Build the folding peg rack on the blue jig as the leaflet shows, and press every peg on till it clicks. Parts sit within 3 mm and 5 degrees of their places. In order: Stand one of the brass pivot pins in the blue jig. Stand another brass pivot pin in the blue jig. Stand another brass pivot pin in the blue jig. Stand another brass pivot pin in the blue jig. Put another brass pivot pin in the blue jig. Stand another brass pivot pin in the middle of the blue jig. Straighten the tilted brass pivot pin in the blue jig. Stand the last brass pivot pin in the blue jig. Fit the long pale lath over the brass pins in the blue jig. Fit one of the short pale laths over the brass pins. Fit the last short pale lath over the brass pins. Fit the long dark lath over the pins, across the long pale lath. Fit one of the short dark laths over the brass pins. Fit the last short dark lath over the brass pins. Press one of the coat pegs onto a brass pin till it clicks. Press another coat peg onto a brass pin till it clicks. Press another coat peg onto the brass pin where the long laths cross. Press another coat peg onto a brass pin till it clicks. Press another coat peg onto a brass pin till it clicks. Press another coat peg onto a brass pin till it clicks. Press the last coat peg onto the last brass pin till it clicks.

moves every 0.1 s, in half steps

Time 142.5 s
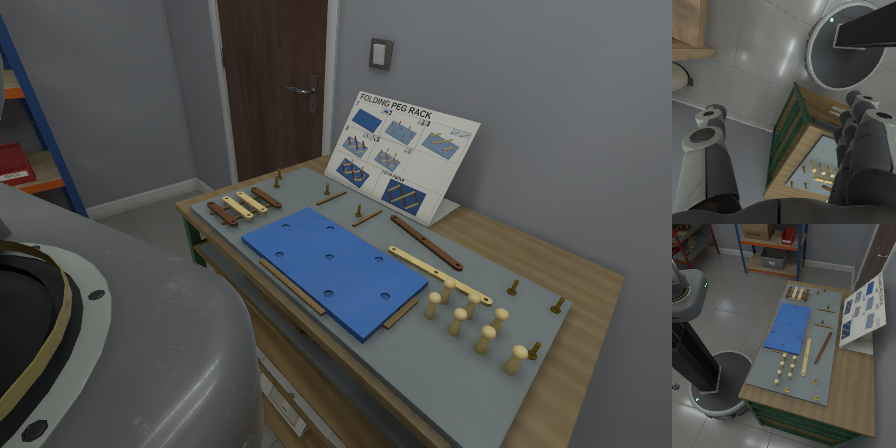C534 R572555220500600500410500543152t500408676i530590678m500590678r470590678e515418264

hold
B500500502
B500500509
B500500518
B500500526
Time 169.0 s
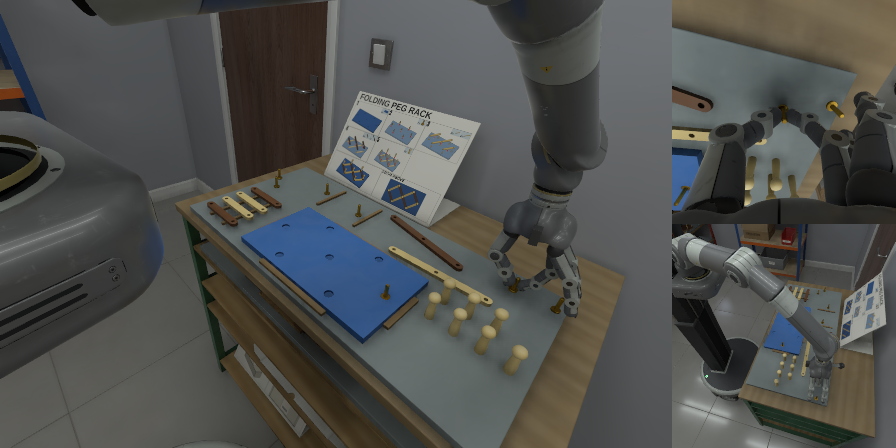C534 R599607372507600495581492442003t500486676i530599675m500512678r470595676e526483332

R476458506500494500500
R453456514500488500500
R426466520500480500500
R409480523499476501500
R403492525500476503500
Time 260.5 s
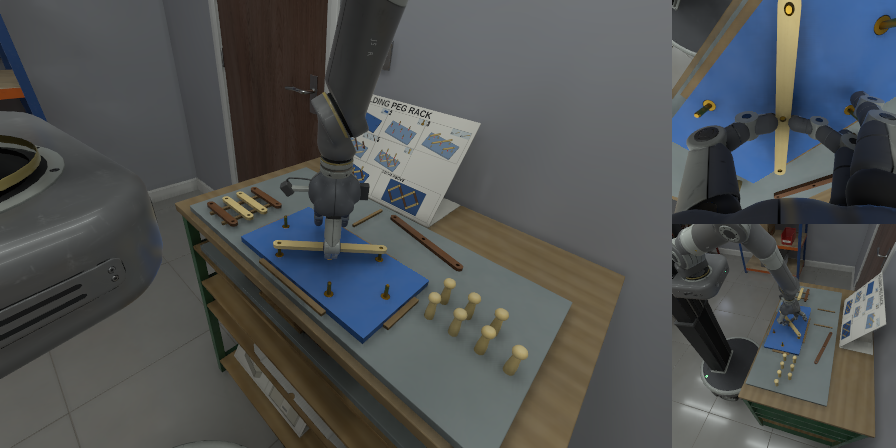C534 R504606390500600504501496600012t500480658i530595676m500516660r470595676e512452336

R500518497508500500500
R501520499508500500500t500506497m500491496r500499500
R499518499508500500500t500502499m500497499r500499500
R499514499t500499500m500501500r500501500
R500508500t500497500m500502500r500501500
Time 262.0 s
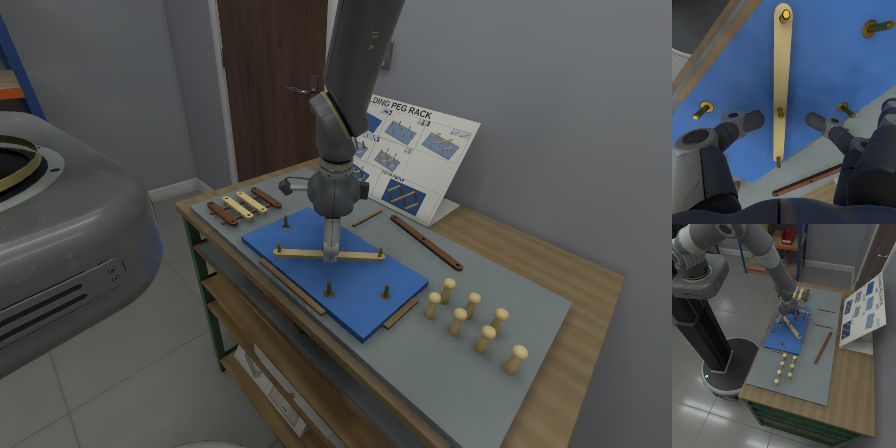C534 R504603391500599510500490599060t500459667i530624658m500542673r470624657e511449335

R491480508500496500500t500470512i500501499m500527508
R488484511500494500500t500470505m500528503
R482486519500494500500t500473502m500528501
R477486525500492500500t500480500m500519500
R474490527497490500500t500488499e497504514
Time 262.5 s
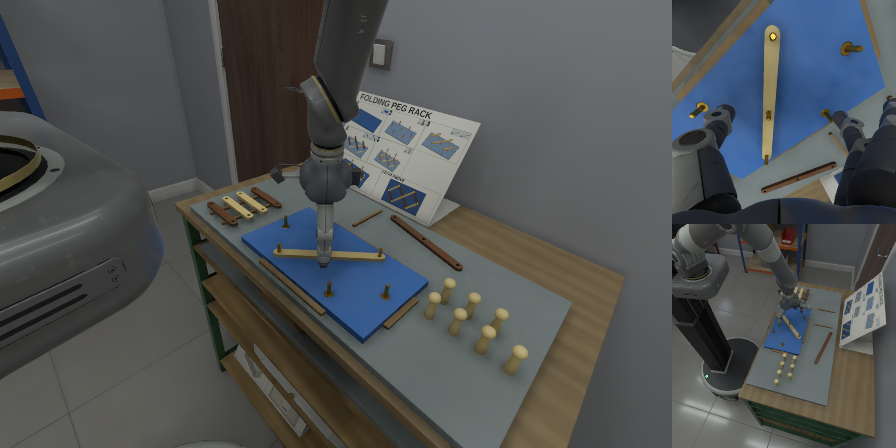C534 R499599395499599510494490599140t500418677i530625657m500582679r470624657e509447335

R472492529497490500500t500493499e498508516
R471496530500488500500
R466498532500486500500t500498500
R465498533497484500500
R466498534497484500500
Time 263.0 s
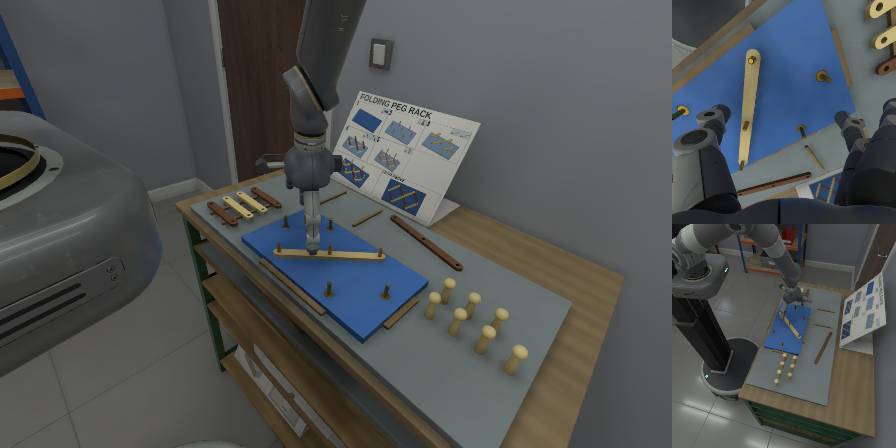C534 R491598403498600508482492598146t500414676i530625657m500583678r470624657e507449341

R468498533500486500500
R468498533500486500500
R468500533499486499500
R468500533499486499500
R468500533500486500500e494516522
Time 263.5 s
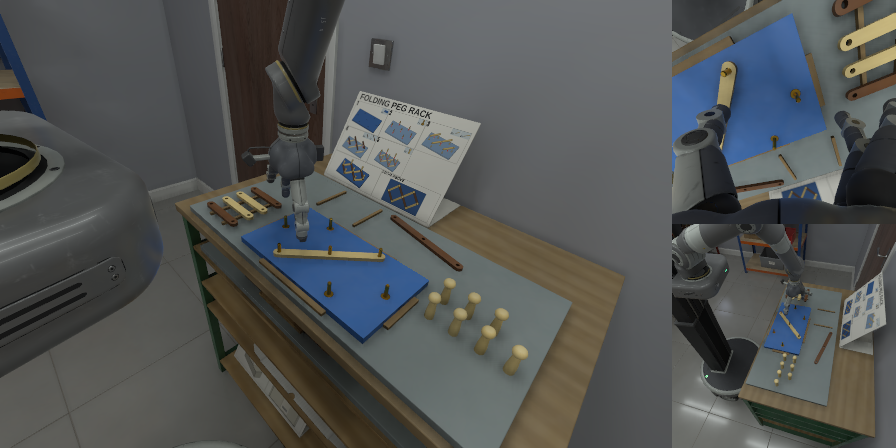C534 R482598413498600507468493595146t500414676i530625657m500583678r470624657e503452349

R468500533499486501500
R468500533497486500500
R468500533499486499500
R465500533500486500500
R468500533500486500500
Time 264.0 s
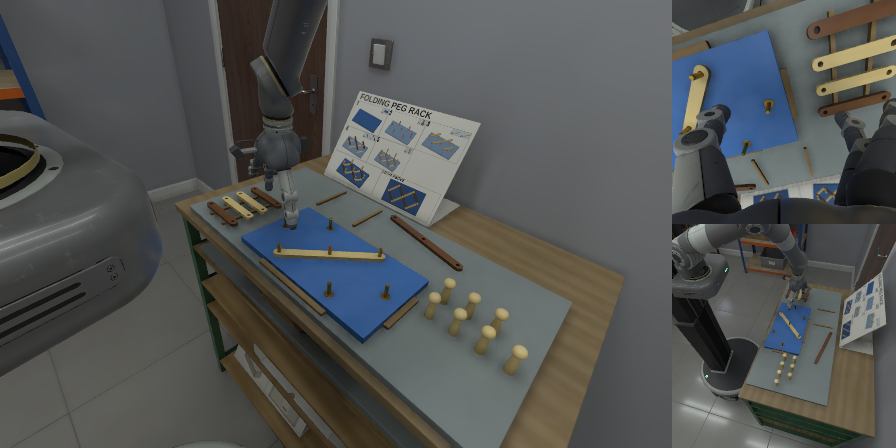C534 R472598423497600504454495589146t500414676i530625657m500583678r470624657e500456356

R468500533499486499500
R468498533499486499500
R468498533499486499500
R468500533500486500500e487518524
R468502533500486500500e487520524
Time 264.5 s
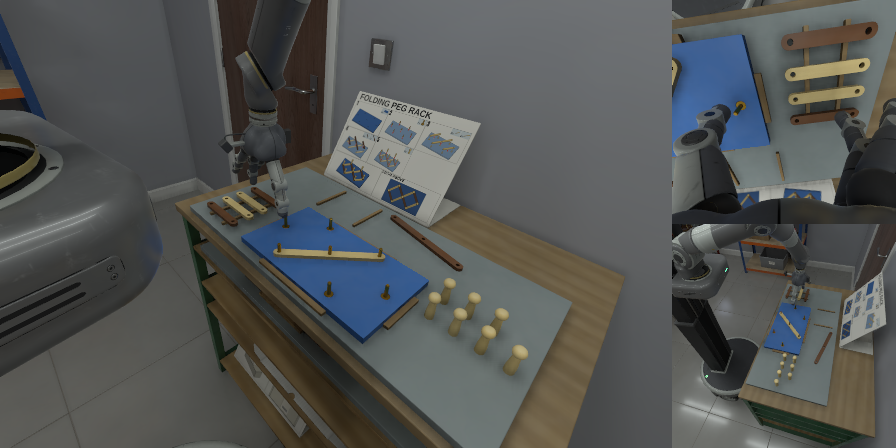C534 R463597431498600503444496582146t500414676i530625657m500583678r470624657e495460364

R468502533499488499500e479516525
R468502533500488497500e477514525
R468504530499486499500
R472504526500488500500
R477506525500492500500
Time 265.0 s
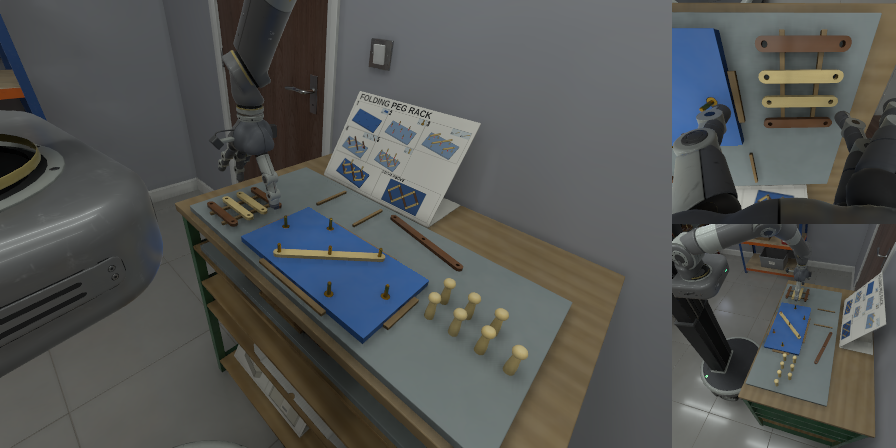C534 R454599440498600501433498574146t500414676i530625657m500583678r470624657e489466371

R478508523500494500500
R480510519500494500500
R487510515
R490512510501496499500
R493510507
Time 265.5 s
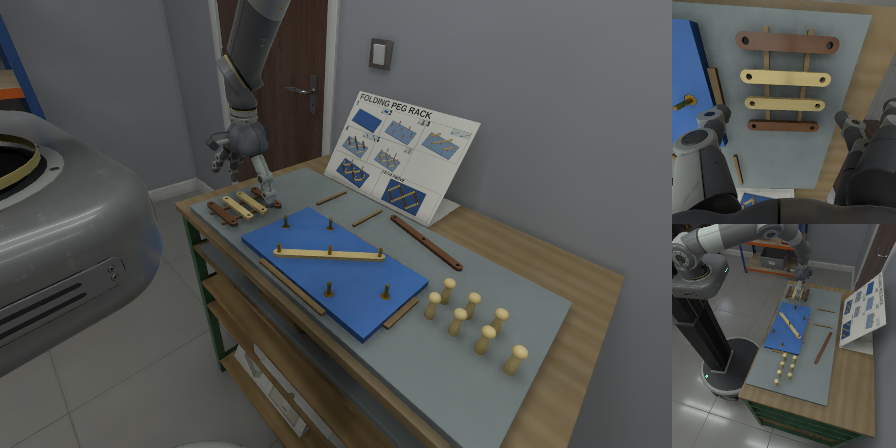C534 R450602445499600501430498571146t500414676i530625657m500583678r470624657e485470376

R494510505
R497510503
R499508501
R501504501
hold
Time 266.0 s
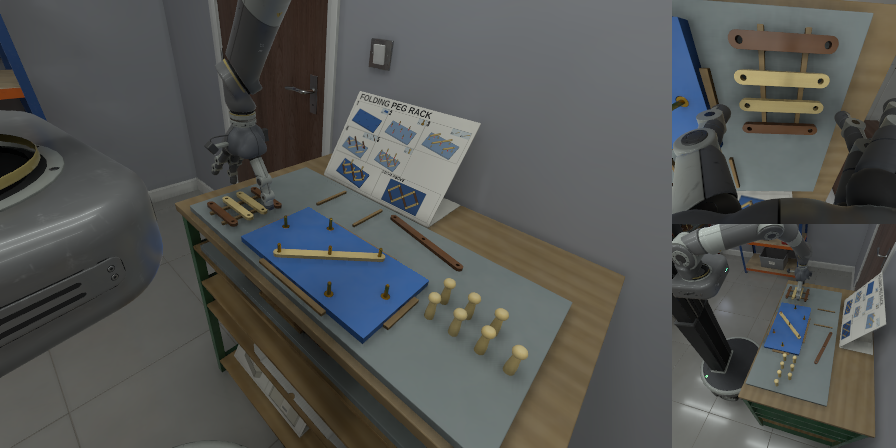C534 R449604446499600501430498571146t500414676i530625657m500583678r470624657e484472377

hold
hold
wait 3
R500508500
R500518500
R500526497499500501500
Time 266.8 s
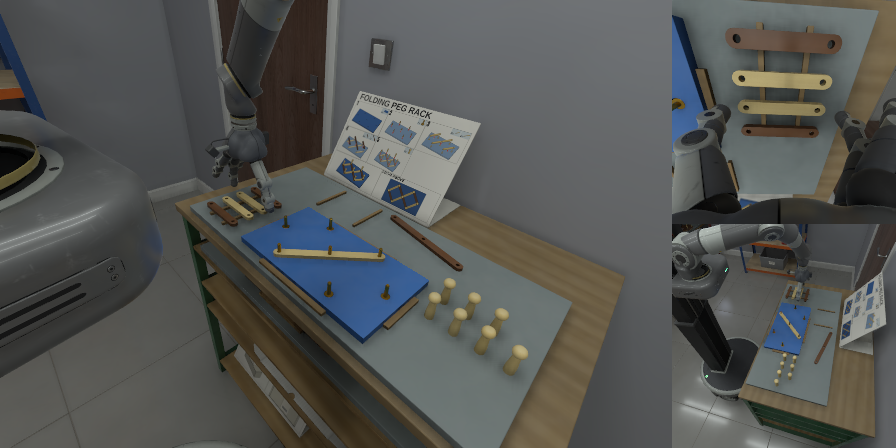C534 R449607446499600501430498571146t500414676i530625657m500583678r470624657e484473377

R501528499
R500524500
R499516501
R500508500
hold
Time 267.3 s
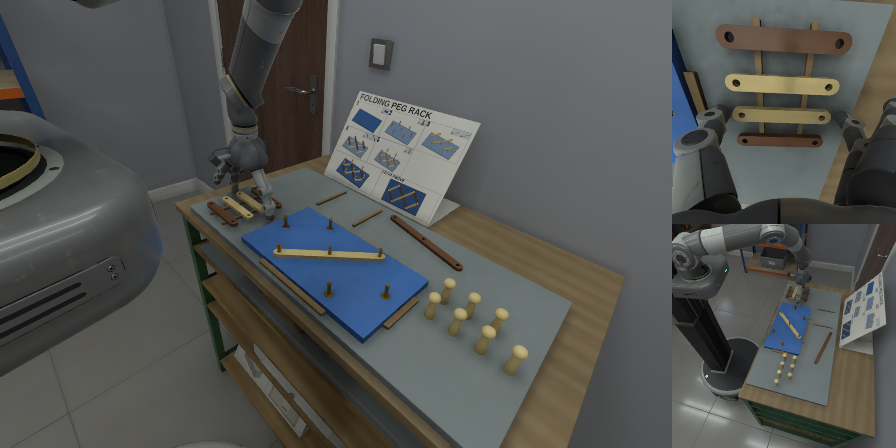C534 R449611446498600501430498571146t500414676i530625657m500583678r470624657e484477379

hold
Rt500505500m500497500
Rt500512500m500489500
Rt500503501i500499501m500495501r500499501
Rt500500499i500501500m500500499r500500499
Rt500501501i500499501m500494501r500499500
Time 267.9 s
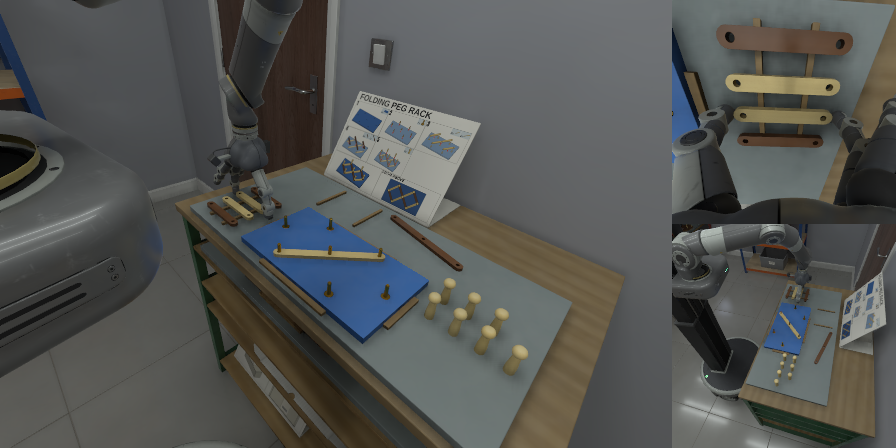C534 R449611445498600501430498571135t500419677i530624657m500578679r470624658e484477379

Rt500508502i500494505m500485502r500495504
Rt500513503i500491508m500478503r500493506
R500500500t500513502i500492506r500492506
Rt500515502i500494505m500480502r500492506
Rt500514502i500495504r500492505
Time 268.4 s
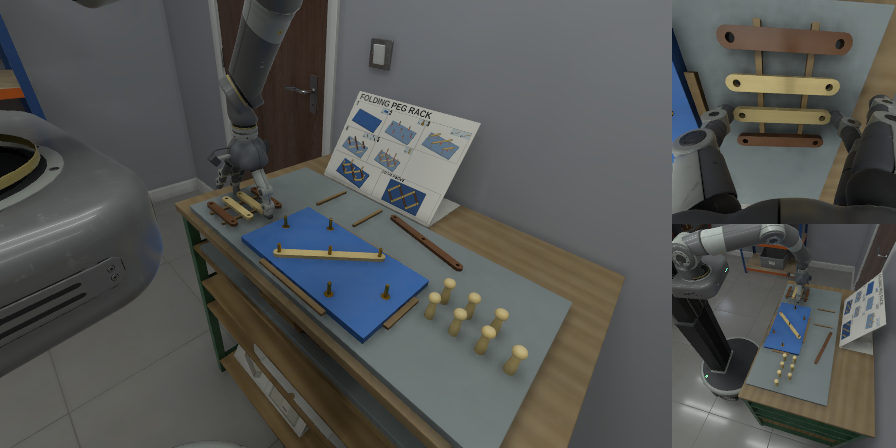C534 R449611445499600501430498571130t500420677i530613667m500574679r470615665e484477379

Ri500493505r500492505
Ri500496503m500479502r500492505
Rr500492505
R500498500r500492504
R500488500r500492504e506494495
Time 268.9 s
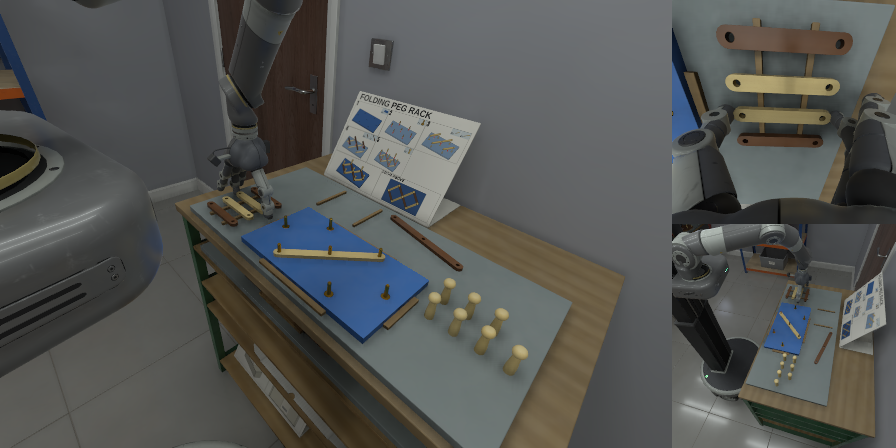C534 R449611446499600501430498571130t500421677i530608671m500574679r470602672e484477379

R501476499500498500500r500493504e509488492
R507462496500494500500
R516454491500488500500
R529458481500478500500
R539468474500470500500
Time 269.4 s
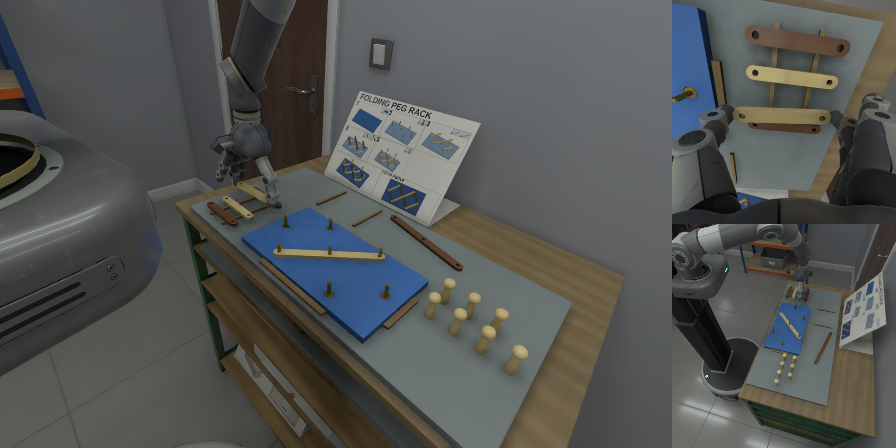C534 R452602444499600501425498566130t500420676i530608670m500574679r470596676e488469374

R546478470500466500500
R551486466500466500500
R555492465499466501500e542492463
R561498462497466500500e541494462
R562500461500468500500e538494462
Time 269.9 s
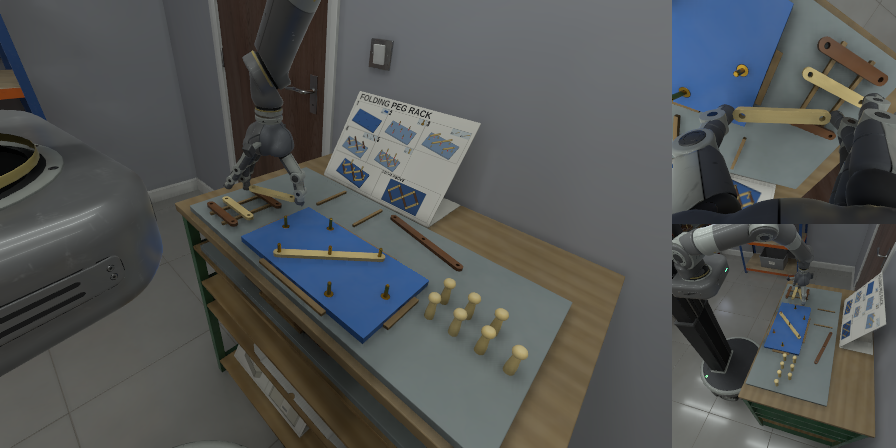C534 R468598434498600501406498534130t500420676i530608670m500574679r470596676e498465364

R561500459500468500500e538492459
R562500461499466499500e534492460
R562502461499468499500e531496463
R555502465500476500500
R548502469500484500500
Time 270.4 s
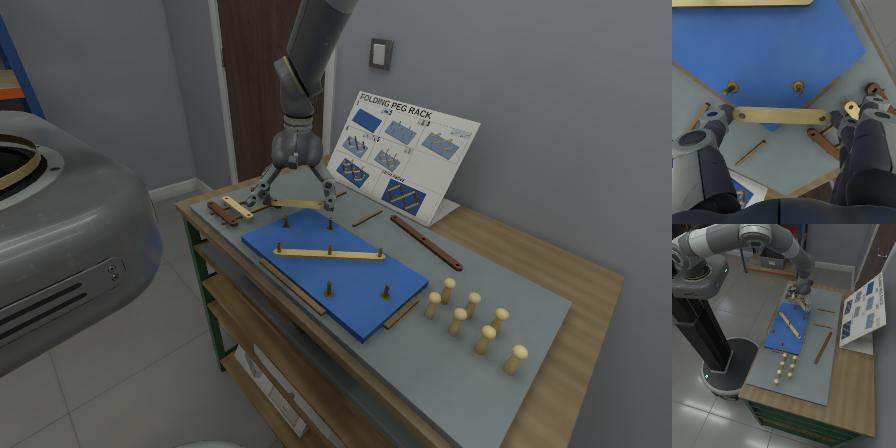C534 R484598423498600500400498505130t500420676i530608670m500574679r470595676e508463352

R535504478500490500500
R520506486
R510504493
hold
R500500500
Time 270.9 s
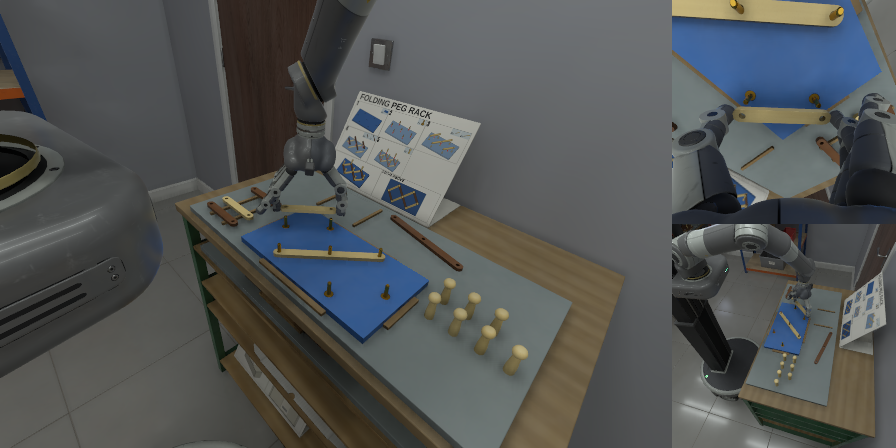C534 R490599419498600500400498501130t500420676i530608670m500574679r470595676e510463349

hold
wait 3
R500504494497500500500
R500508489
R500510489497500500500
R500510492
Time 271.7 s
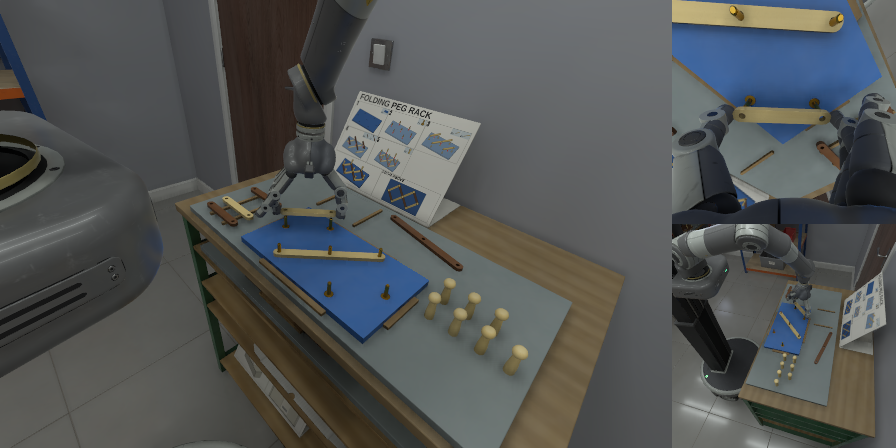C534 R490600418498600499400498501130t500420676i530608670m500574679r470595676e510464349

R499508496
R499508499
R500508500
R501506501
R500504500
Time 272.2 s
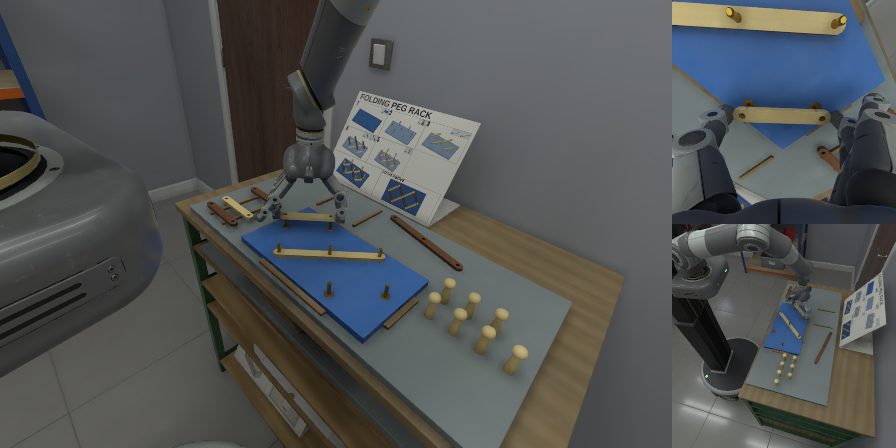C534 R490603417498600498400498501130t500420676i530608670m500574679r470595676e510465350

hold
hold
hold
R501504501
R500510500
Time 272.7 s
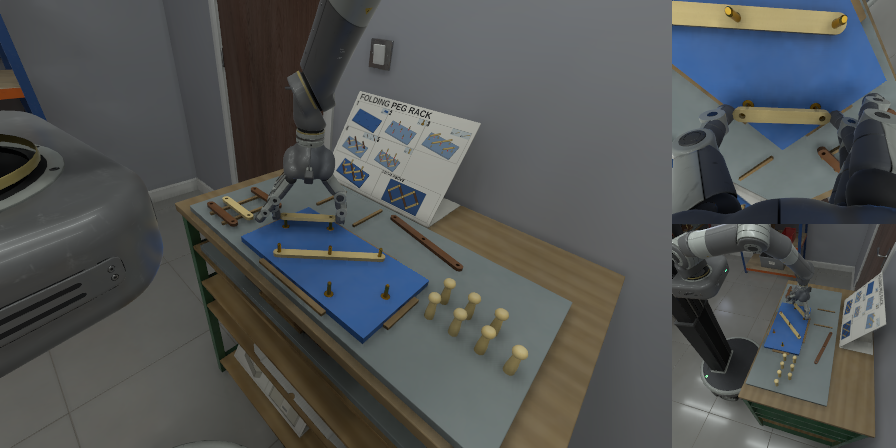C534 R490603417498600498400498501130t500420676i530608670m500574679r470595676e510465350

R500514500
R500514500t500511502m500485502r500499500
R501514499t500504501m500495501
R501510499t500499500m500501500r500501500
Rt500498500m500502500r500501500
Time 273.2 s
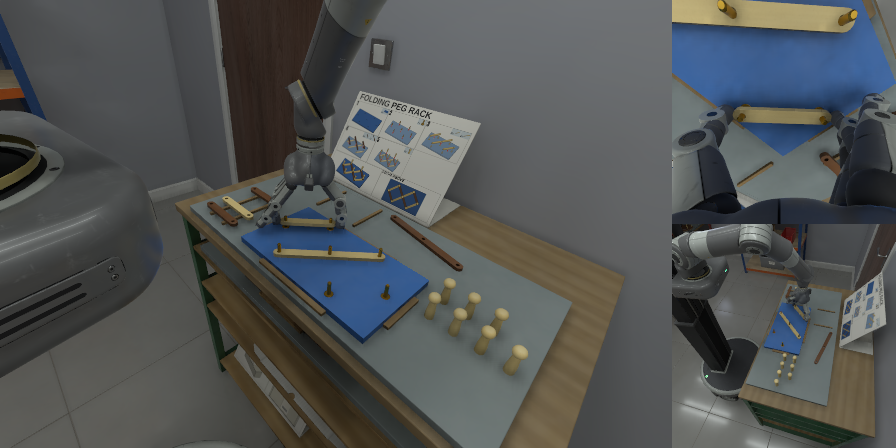C534 R490607417498600498400498501133t500420676i530608670m500576679r470595676e511468352

Rt500497500m500503500
R500500500t500497500
Ri500502499m500504500r500503498
Ri500508494m500504500r500516491
Rt500499500i500507495m500504500r500519489
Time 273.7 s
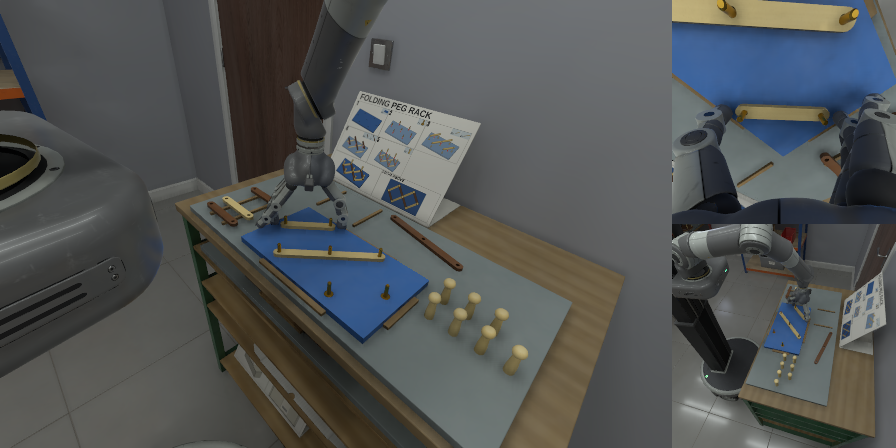C534 R490607417498600498400498501141t500416676i530608670m500580679r470597675e511468352

R499494499t500499500i500512490r500519488
R499484499i500510492r500514490
R500470500i500509493r500509492
R500456500i500509492r500505495e501474483
R490450504500504500500i500505496r500503497e498474486
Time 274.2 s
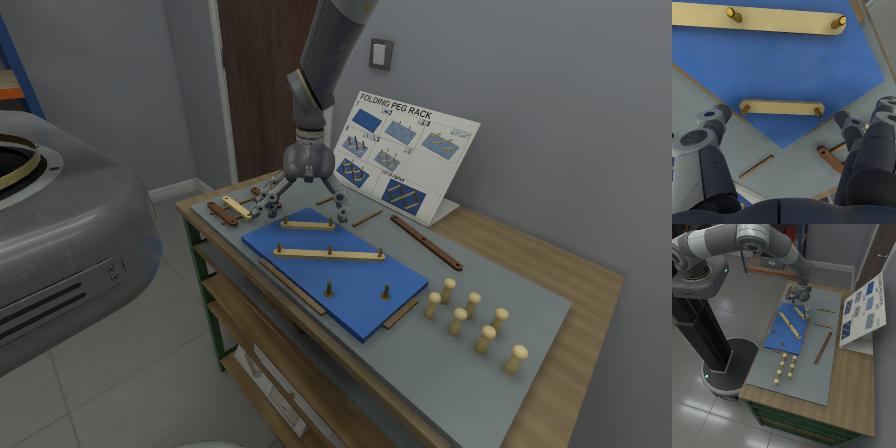C534 R490602417498600498400498501145t500415676i530620661m500583678r470622660e510464349

R474454511500510500500i500504497
R457466518500516500500
R441478528500526500500
R430488530500532500500
R424492533500534500500
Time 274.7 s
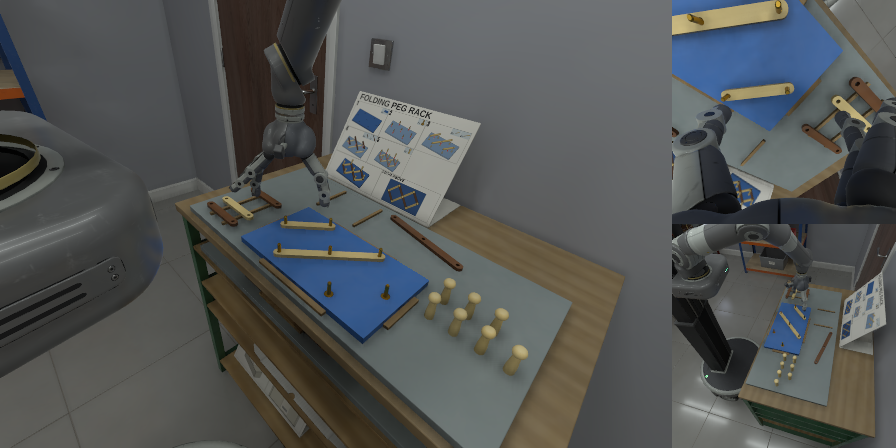C534 R477592423498600499402499521145t500415676i530623658m500583678r470624657e504458354

R423496532500534500500
R421500533501534501500e463506540
R421502533503534500500e463510540
R423506532501534499500
R428512529500532500500
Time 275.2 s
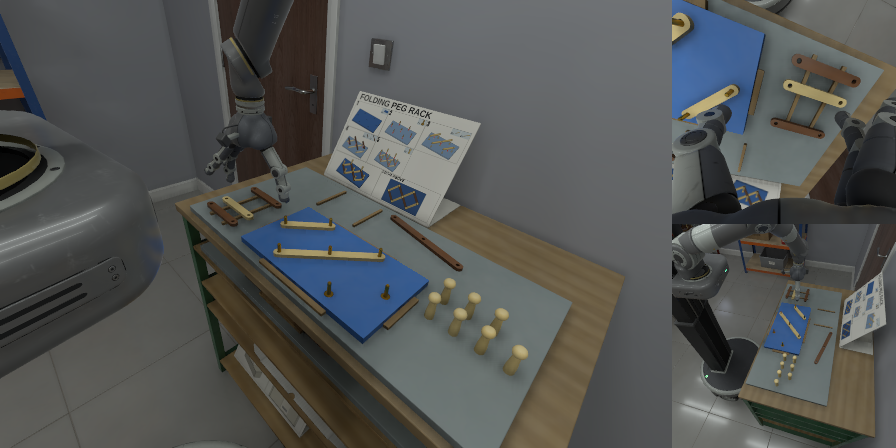C534 R455593432499600500415499552145t500415676i530623658m500583678r470624657e492459366

R437520526501532501500
R450530523503530500500
R463538516501522499500
R476540509500512500500
R490532504501504501500
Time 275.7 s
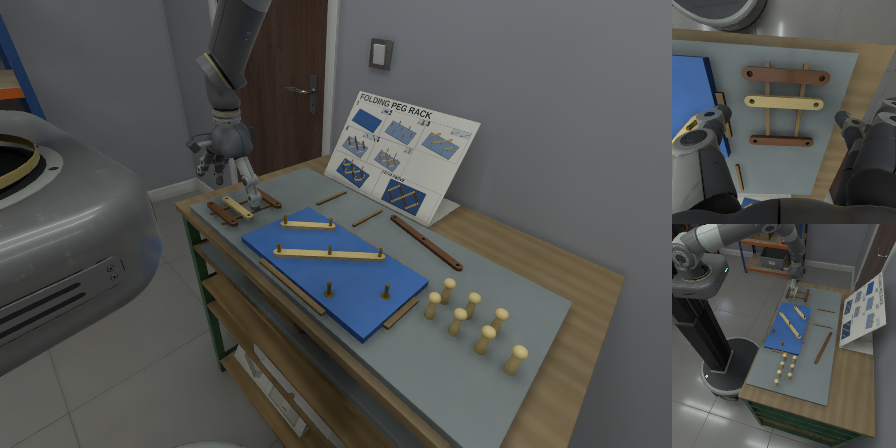C534 R442601438499600500429499571145t500415676i530623658m500583678r470624657e482466376

R500518500
hold
hold
hold
R500500500
hold
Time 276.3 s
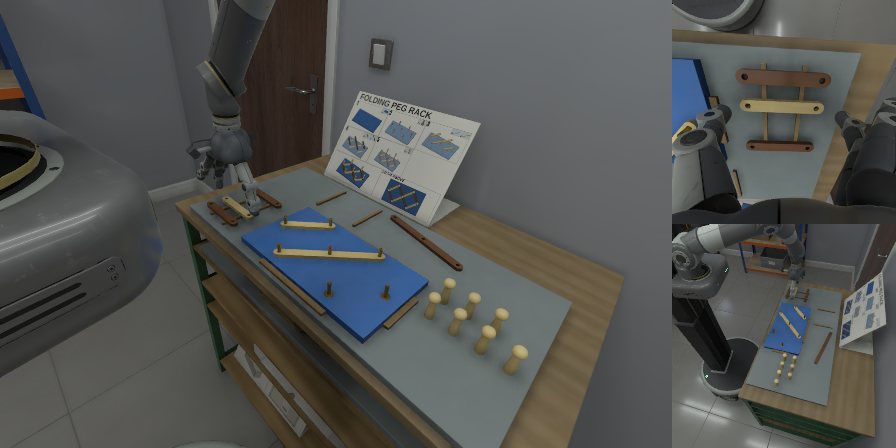C534 R442604438499600501430498571145t500415676i530623658m500583678r470624657e482467376

hold
hold
R503508500
R501516501
R500524500
R499528499e501522507
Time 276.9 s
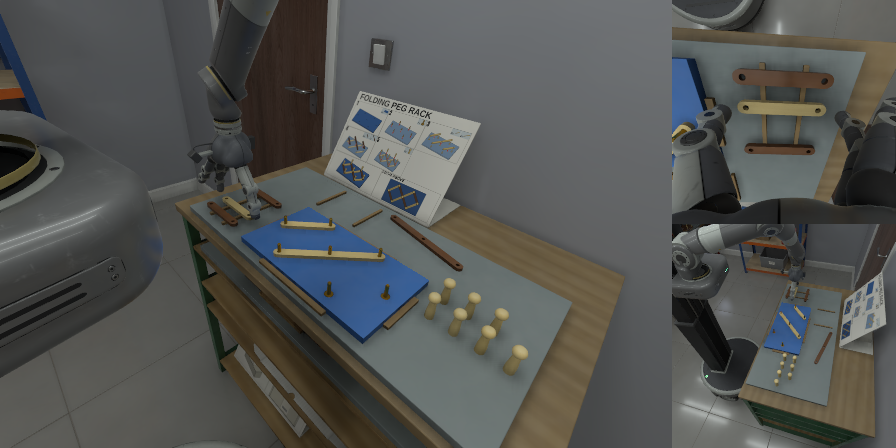C534 R442606438499600501430498571145t500415676i530623658m500583678r470624657e482470377

R499526499e503522506
R500518500
hold
hold
hold
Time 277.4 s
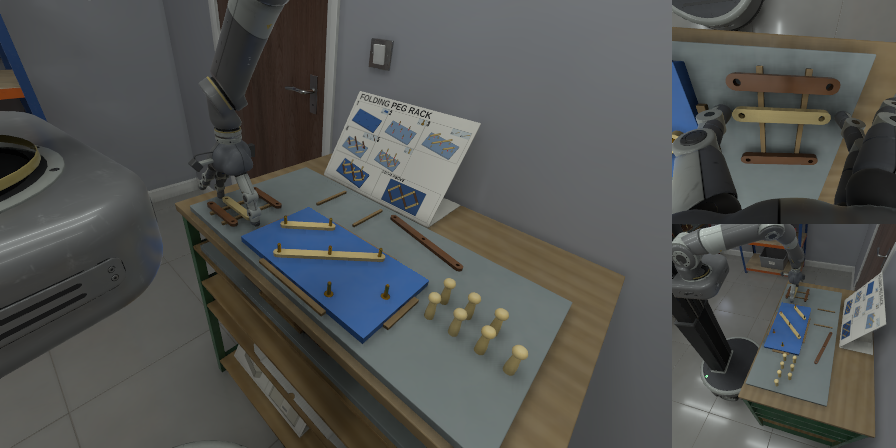C534 R442611438499600501430498571145t500415676i530623658m500583678r470624657e482473378

Rt500508500m500493500
Rt500504500m500498500
Rt500505501i500499500m500492502r500497503
R500500500t500502500i500501498m500497500r500501500
Rm500498499
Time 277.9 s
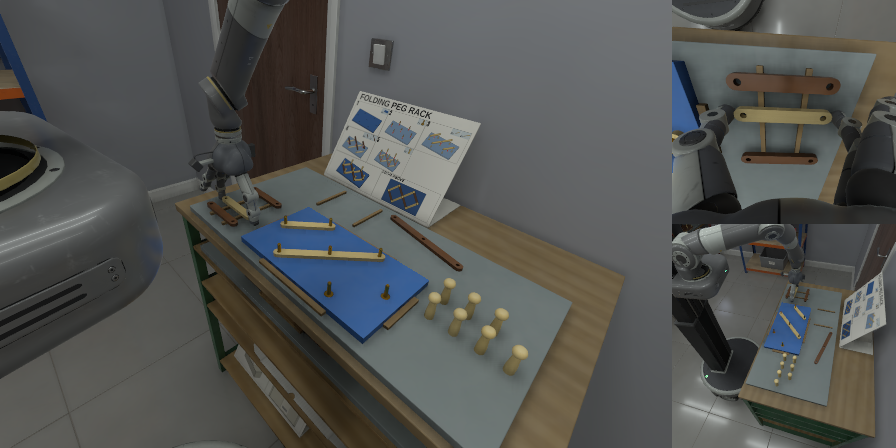C534 R442611438499600501430498571134t500420676i530619662m500577679r470625657e482473378

Rt500499500m500500499r500500499
Rt500505501i500502498m500491502r500497502
Rt500510503i500498501m500482504r500495505
Rt500512503i500495504m500481504r500494505
Rt500515502i500495504m500480502r500493505
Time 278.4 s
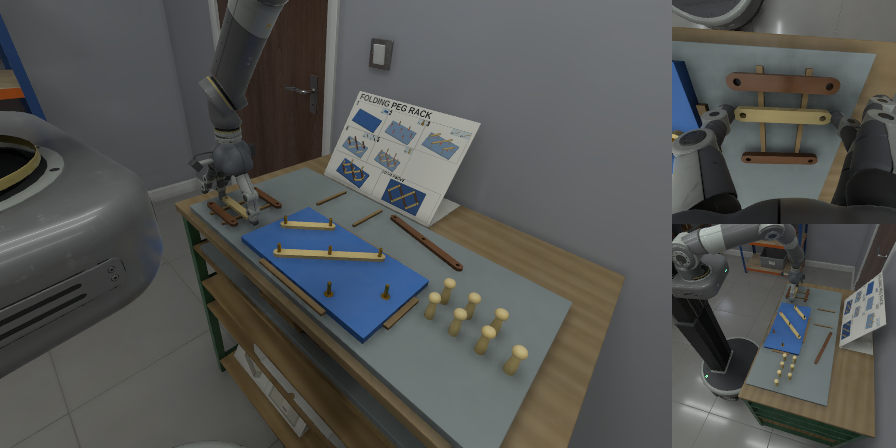C534 R442611438499600501430498571131t500421677i530612667m500575680r470616664e482473378

Ri500497502r500493505
Ri500497502r500494504
Rt500513502r500493504
Ri500496502m500479502r500494504
Rr500493504
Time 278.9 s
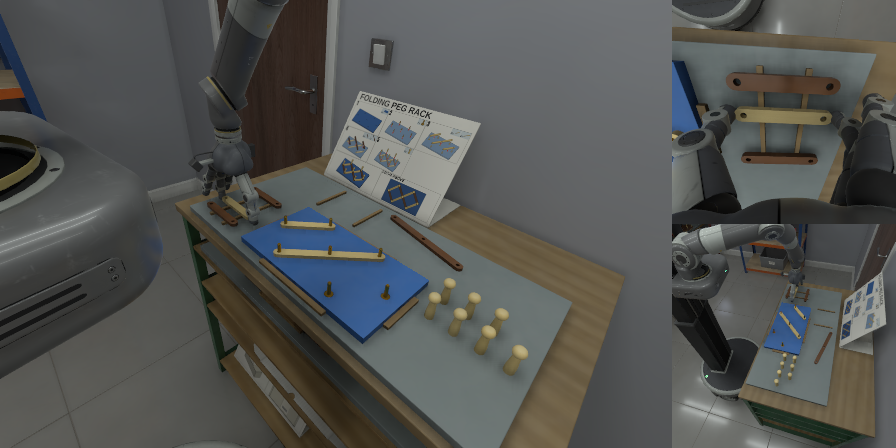C534 R442611438499600501430498571130t500422677i530607671m500576679r470606671e482473378

R500494500i500496502r500494503
R500482500i500494503r500497502
R504464496i500494503r500497502
R510446490500498500500i500494503r500497501
R525442477500492500500i500495502r500499500
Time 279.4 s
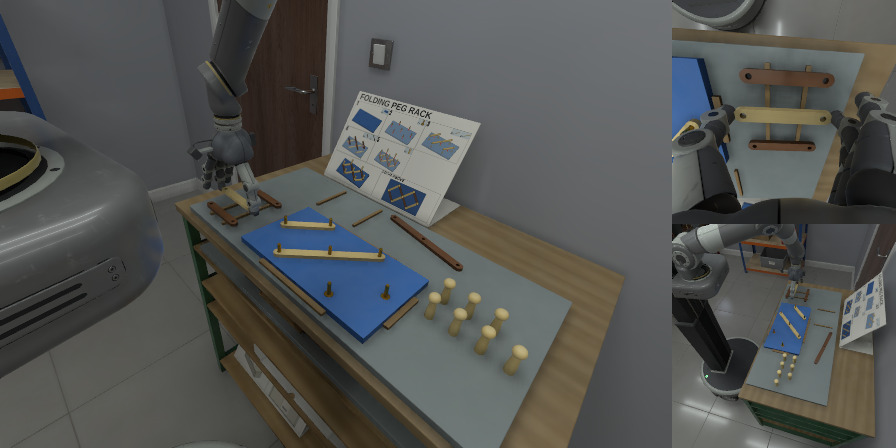C534 R443602436499600502428498570130t500422676i530599674m500575679r470599675e483467375

R545448455500484500500i500496502m500480502r500500499
R563464438500478500500i500496502r500497501e550454442
R571480430499476501500e556468439
R576494426497476500500r500496502e551474441
R577500425499476499500e547478439
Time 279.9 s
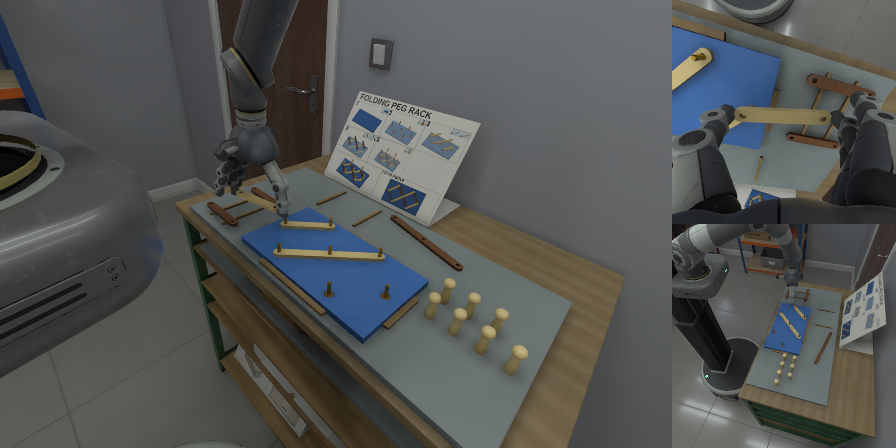C534 R462595418499600502415498553130t500421676i530595677m500575679r470596676e496455360

R577500425500476500500
R577500425499476501500
R579500426497476500500
R577500427499476499500
R576500426499476499500e536486430
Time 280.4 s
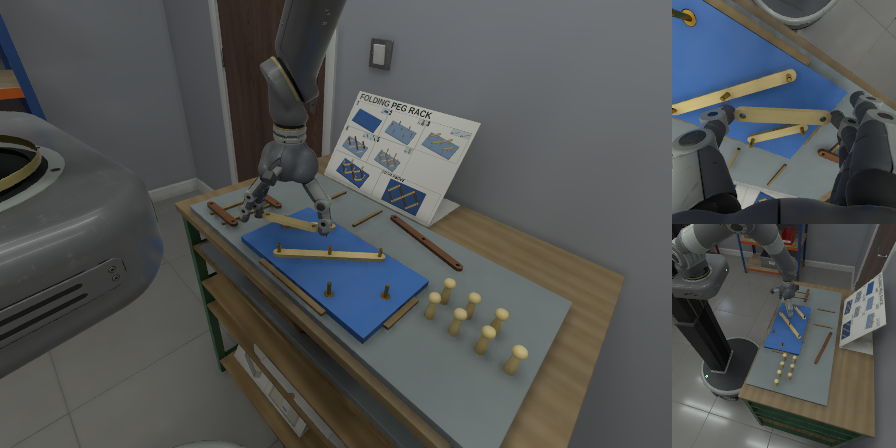C534 R482595399498600501406498533130t500421676i530595677m500575679r470595677e507449341

R577500422500476500500
R579500423500476500500
R579500426499476499500
R574502427497476500500
R573502429500480500500e521498428
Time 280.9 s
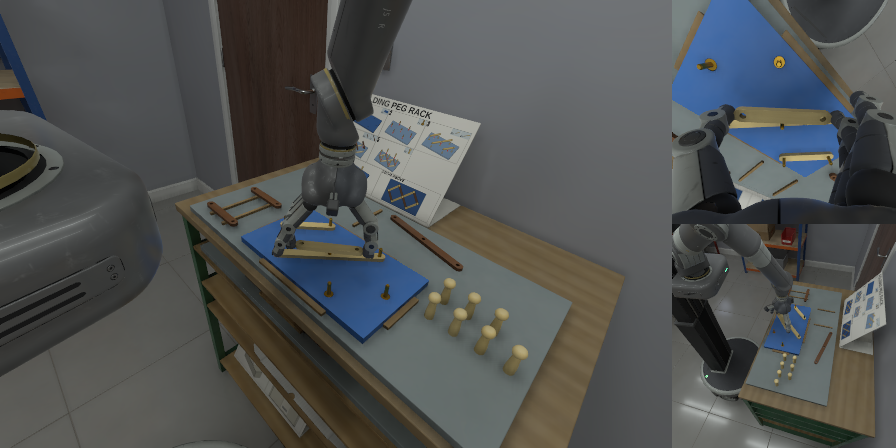C534 R505595376498600500400498507130t500421676i530595677m500575679r470595677e515446321

R567504434500486500500e516502435
R555508445499490499500e513506452
R539514463499494499500e511508471
R523516478
R512514489
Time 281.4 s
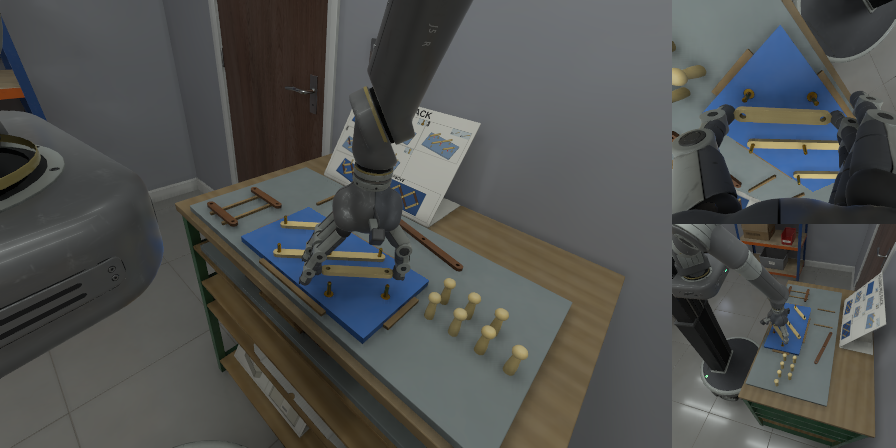C534 R517598365498600500400498500130t500421676i530595677m500575679r470595677e519448308

R504506496
hold
hold
hold
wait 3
R500504494
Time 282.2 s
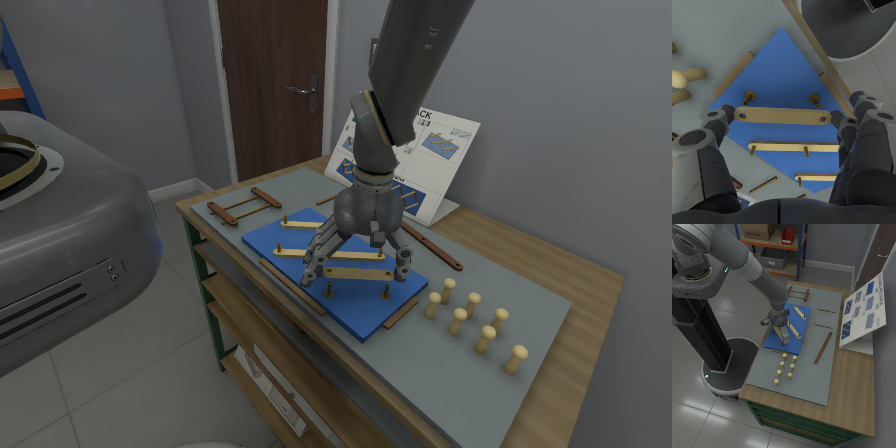C534 R517599364498600500400498501130t500421676i530595677m500575679r470595677e519448309

R502508490499500499500
R502510490
R502508493
R500508494
R500508497
